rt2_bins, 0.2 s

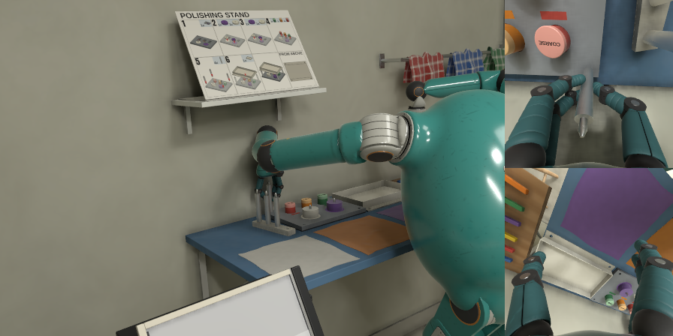R 464 -180 181, -1 0 -100, -73 68 1, 126, tips 0 -75 146, 12 74 147, -12 74 147. L 637 327 71, 13 -1 -99, -19 98 -3, 5, tips 0 12 144, 12 -13 145, -12 -7 145. Base. Camera -974 928 558, 93 -31 -21, -33 -94 -7

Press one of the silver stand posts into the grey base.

0 128 128 128 128 128 128 0 128 128 128 128 128 128 128 128 128 128 128 126 128 128 128 255 128 128 128 128 128 128 128 128 128 128 128 128
